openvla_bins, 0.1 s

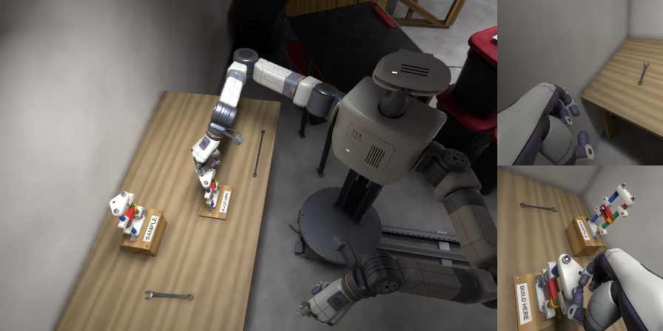R -143 13 1154, 6 60 80, -79 52 -33, 4, tips 19 33 106, 18 59 108, 7 44 75, -10 40 67, -22 40 60. L 153 343 822, -24 33 91, 71 -58 40, 14, tips 17 -26 107, 17 -68 108, 6 -43 74, -10 -40 66, -22 -39 60. Base. Camera 1157, -4 -56 -83

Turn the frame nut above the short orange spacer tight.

128 128 128 128 128 128 17 125 128 128 131 127 128 128 128 128 128 128 128 128 128 128 128 128 128 128 128 128 37 128 128 128 128 128 128 128 128 128 128 128 128 128 128 128 128 128 128
